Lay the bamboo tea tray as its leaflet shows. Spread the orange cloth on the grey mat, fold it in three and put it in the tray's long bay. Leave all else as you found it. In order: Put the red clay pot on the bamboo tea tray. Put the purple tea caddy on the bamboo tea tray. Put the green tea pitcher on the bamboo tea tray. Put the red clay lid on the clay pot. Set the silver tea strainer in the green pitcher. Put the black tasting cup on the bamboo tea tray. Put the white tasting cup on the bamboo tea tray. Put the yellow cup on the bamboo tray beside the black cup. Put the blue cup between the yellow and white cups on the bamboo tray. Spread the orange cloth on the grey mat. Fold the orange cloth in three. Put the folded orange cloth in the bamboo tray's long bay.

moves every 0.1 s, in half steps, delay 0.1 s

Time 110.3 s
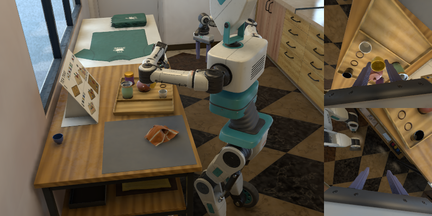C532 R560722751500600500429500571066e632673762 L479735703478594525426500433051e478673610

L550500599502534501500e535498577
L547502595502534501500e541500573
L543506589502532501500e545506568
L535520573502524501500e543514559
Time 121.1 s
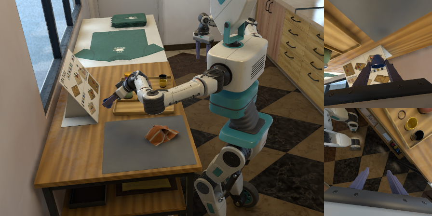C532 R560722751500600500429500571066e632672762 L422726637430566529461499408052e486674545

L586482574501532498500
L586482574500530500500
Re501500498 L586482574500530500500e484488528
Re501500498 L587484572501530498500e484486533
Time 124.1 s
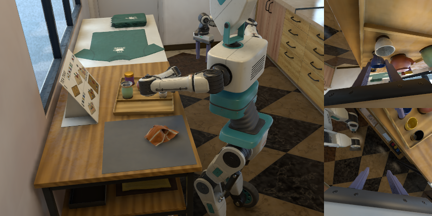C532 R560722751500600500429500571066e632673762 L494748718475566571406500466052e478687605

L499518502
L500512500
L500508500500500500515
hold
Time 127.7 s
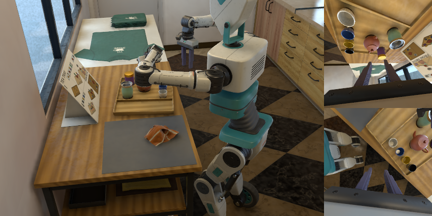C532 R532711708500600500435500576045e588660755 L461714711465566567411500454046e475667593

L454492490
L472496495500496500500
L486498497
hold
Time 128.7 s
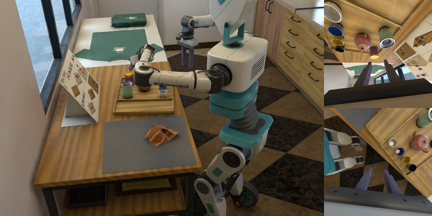C532 R532711708500600500435500576045e588660755 L452712710462566565413500450046e475667590

L487464527521498502500e500500500
L483450536527496502500e500500504
L483436541533498503500e500502500
L486426544539502501500e500502500
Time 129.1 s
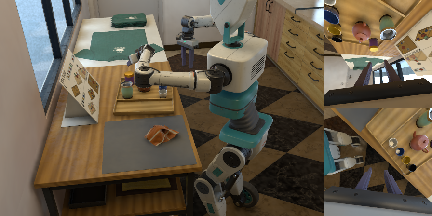C532 R532711708500600500435500576045e588660755 L449704715460554574415506448046e475667590

L490412546543504500500e499508502
L499404545546508499500e499510502
L511402541548516500500e499512497
L523404533546522499500e499512497
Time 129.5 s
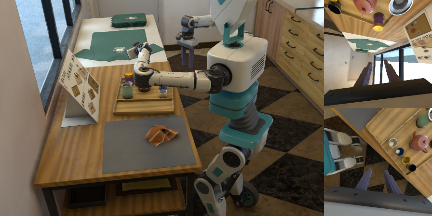C532 R532711708500600500435500576045e588660755 L447686725462529588413521455046e475668591

L537408526542528498500e500508496
L553422519536534497500e499514502
L567440510527540498500
L577464501516546498500e499516497
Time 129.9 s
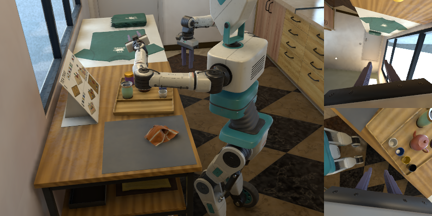C532 R532711708500600500435500576045e588660755 L455666731482500598407532483046e475670590

L580488494503548503500e500508500
L583514489491548518500e500502504
L577538482482546534500e501494509
L564560475475542544500e501486513
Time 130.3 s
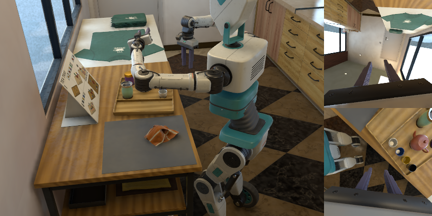C532 R532711708500600500435500576045e588660755 L472663731517497599406528517046e475671591

L545580464466538546500e502484512
L522598453458534545500e503486510
L496606440452528543500e503484514
L475608429448520541500e503482510
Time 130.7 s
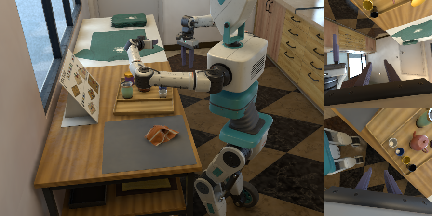C532 R532711708500600500435500576045e588660755 L482679723540530587409505541046e475669593

L454602418445514538500e503482510
L440588410444508536500e503482510
L428578406443500533500e503484514
L423560403444494531500e504486512
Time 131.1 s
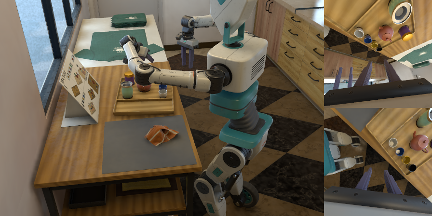C532 R532711708500600500435500576045e588660755 L473702706534571561414498550046e475666594

L424544402448492526500e503486514
L429528404452490523500e504486512
L436518409457488521500e502488512
L446506422463488517500e503488508
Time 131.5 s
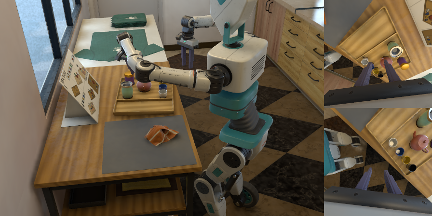C532 R532711708500600500435500576045e588660755 L457712684515594529411500545046e476663596

L455500430468488515500e502494505
L465496442473488513500e502496505
L474496457481490509500e501498503
L484496472487494505500
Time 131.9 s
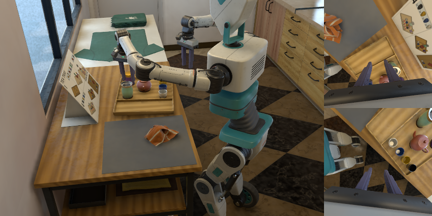C532 R532711708500600500435500576045e588660755 L447712668503600506407500536046e476661597

L492498484492498503500
hold
hold
hold
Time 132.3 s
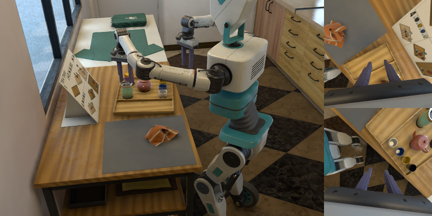C532 R532711708500600500435500576045e588660755 L445712664500600500406500534046e476661598

B500500505
B499500515
B497500528
R499500497 L499500497 B495500541
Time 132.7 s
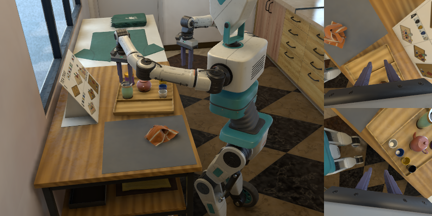C532 R531711707500600500434500575045e586660754 L444712661500600500405500532046e477661595

L500500496 B494500552
R499500497 B494500561
L499500497500498500500 B494499568
R500500500500498500500 B493499572
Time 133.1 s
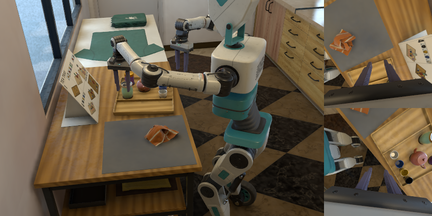C532 R521711694500600500423500564045e569660750 L443712636500600500402500517046e485661576

R500500500 B492499574
B493500574
B493500570
R500500500 B494500564
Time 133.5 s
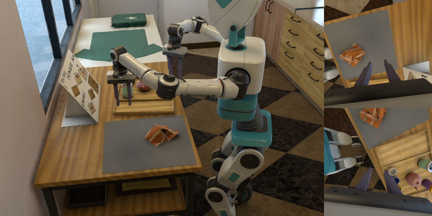C532 R512711674500600500410500544045e545660739 L448712599500600500400500494046e503661551

B494499556
B495499546
L501500503 B497500534
R499500502 B498500522
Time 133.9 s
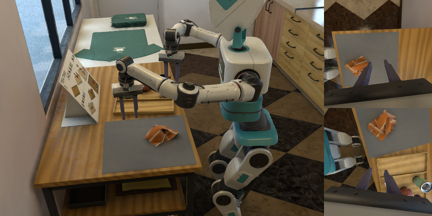C532 R507711657500600500404500528045e529660727 L458712573500600500403500477046e520661534

B500500510
R500500504498502499500 L498500504 B509500510
B523501521
R496502498500500500500 L494504498 B532501530
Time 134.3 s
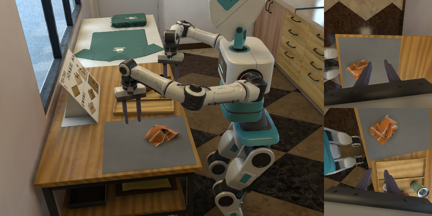C532 R506711653500600500403500524045e523660724 L460711566500600500404499472046e524661531

B529501528
R501500498 B516500515
L505494504
hold
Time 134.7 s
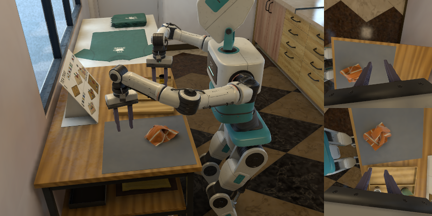C532 R491712644500600500401500517045e505660717 L452712554500600500406500465046e520661524

L502498501500502500500
hold
hold
hold
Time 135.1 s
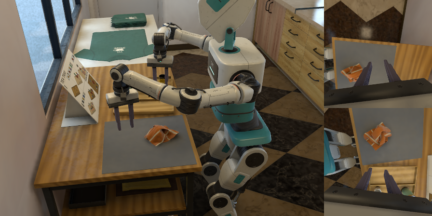C532 R493711645500600500401500517045e506660717 L453712555500600500406500466046e520661525

L505504504500498500500
L510512508
L519522517500494500500
L528532527500490500500
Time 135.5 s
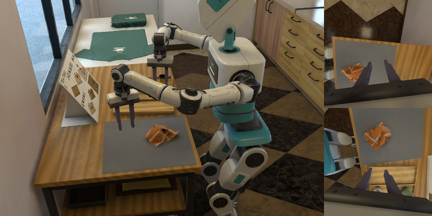C532 R493711645500600500401500517045e506660717 L454713556500600500406500465046e520661524

L539542537500488500500
L547552543500486500500
L555562551500484500500
L560566555501482498500
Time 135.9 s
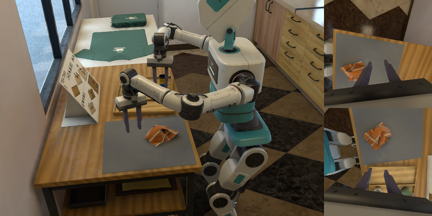C532 R493711645500600500401500517045e506660717 L462722564500600499410499457046e522666520

L560568555503482499500
L558568554502482501500
L552562547500484500500
L543554542501488498500
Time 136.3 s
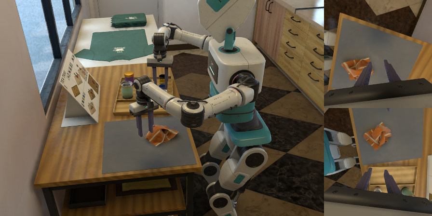C532 R493711645500600500401500517045e506660717 L475737576499600500417499445046e523673518

L534546533501490498500
L525536523502492501500
L514524512502496501500
L507514505
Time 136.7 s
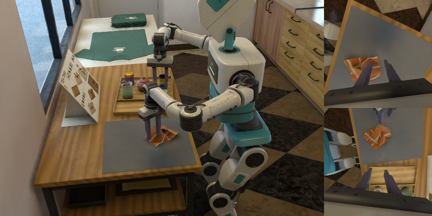C532 R493711645500600500401500517045e506660717 L483747584500600500421499438046e522678520

L501506503
hold
L500500500
hold
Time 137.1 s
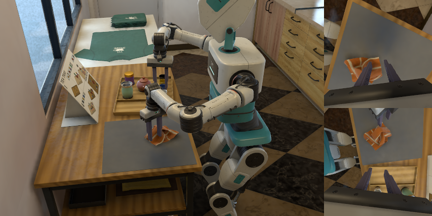C532 R493711645500600500401500517045e506660717 L484749584500600500422500438046e522679520

L500502500
L501508498
L502518496
L502530496
L503540497498498499500
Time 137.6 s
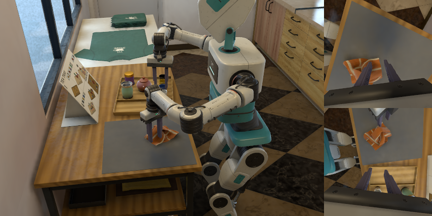C532 R493711645500600500401500517045e506660717 L484752584500600500422500438046e523680520

L502540496
L501532498
L500520500
L502512501502500501494
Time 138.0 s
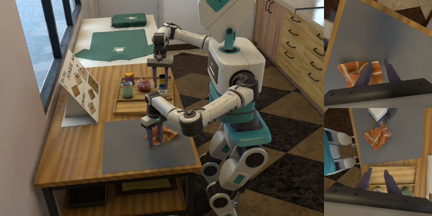C532 R493711645500600500401500517045e506660717 L484759583500600499422500437046e523683520

L504508502
L507508503501500498494
L510506506
L508506506498500499494
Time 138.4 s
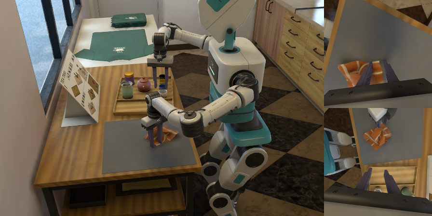C532 R493711645500600500401500517045e506660717 L485760584500600501422501437039e523684520

L510506506
L510506506498500499494
hold
L506506502500500500494
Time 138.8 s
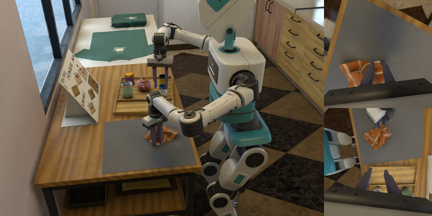C532 R493711645500600500401500517045e506660717 L486759585500600500422500437027e523684520

hold
L503506499498500499494
hold
L501506498500500500494
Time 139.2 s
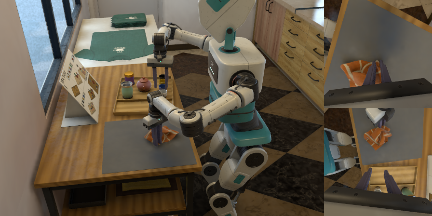C532 R493711645500600500401500517045e506660717 L487760585500600500422500437015e523684520

hold
L499506497498500499497
hold
L499506497497500501497
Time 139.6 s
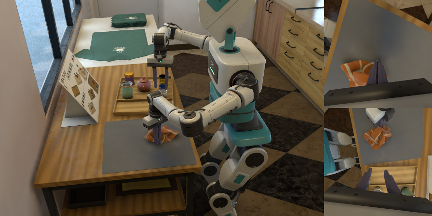C532 R493711645500600500401500517045e506660717 L487760586501600500422501437002e523684520

hold
L499506497500500500500
L499506497500500500504
L499504497
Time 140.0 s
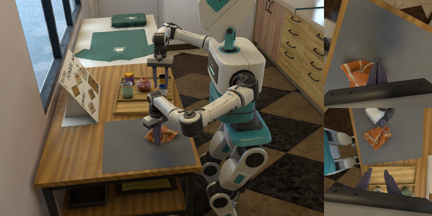C532 R493711645500600500401500517045e506660717 L487760586500600500422500437002e523684520

L499500497
L499492497
L497476492501498498500
L493462486503496497500
L486448475507494494500
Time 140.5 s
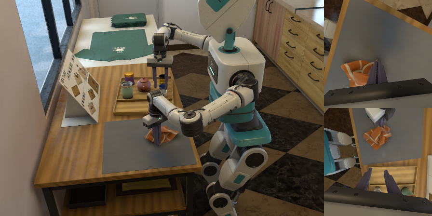C532 R492711645500600500401500517045e506660717 L486757585500600500422500437002e523683519

L480436464510494491500e518470471
L474428453515492491500e522464468
L469426444515488489500e523474470
L465432438516488487500e521482476
